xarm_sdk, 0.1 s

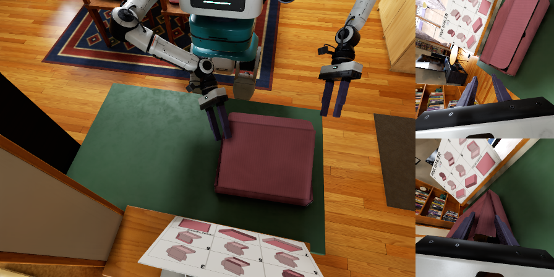R 557 102 132, 76 42 -50, -19 -58 -79, 58. L 434 456 201, 84 -3 -54, -47 -53 -71, 42. Base. Camera 986 180 903, -46 -15 -87, -22 97 -5
right.set_servo_cartesian([556.7, 101.8, 131.7, -122.2, -21.2, -48.1])
right.set_gripper_position(383)
left.set_servo_cartesian([434.1, 455.9, 201.2, -127.2, -27.3, -72.7])
left.set_gripper_position(278)
base.move(0.0, 0.0, 0.0)

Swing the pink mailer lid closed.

right.set_servo_cartesian([556.8, 101.8, 130.2, -122.4, -21.2, -48.0])
right.set_gripper_position(381)
left.set_servo_cartesian([440.5, 446.8, 207.9, -129.3, -21.5, -75.3])
base.move(0.2, 0.0, 0.0)
